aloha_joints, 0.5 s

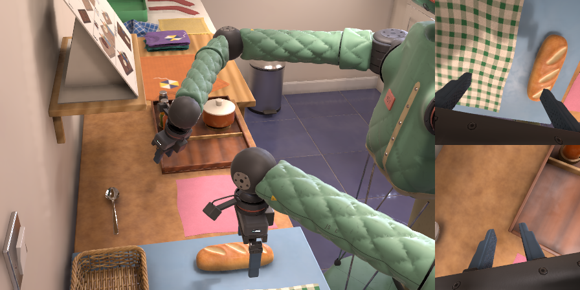R joints 86 28 -89 100 62 -103 117, 827 -69 72, 30 -34 -89, -75 -67 1, 37. L joints 89 72 -81 115 93 -97 44, 668 430 161, 0 0 -100, 0 -100 0, 110. Torso joints 576. Base. Camera 850 1158 915, -13 -83 -55, -99 14 2
[1.555, 1.248, -1.410, 2.014, 1.623, -1.701, 0.769, 1.00, 1.494, 0.488, -1.547, 1.741, 1.085, -1.797, 2.048, 0.34, 0.576, 0.000, 0.000, 0.000]

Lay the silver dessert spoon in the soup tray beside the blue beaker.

[1.556, 1.248, -1.410, 2.017, 1.624, -1.701, 0.771, 1.00, 1.458, 0.241, -1.517, 1.367, 1.115, -1.825, 2.204, 0.34, 0.576, 0.000, 0.000, 0.000]
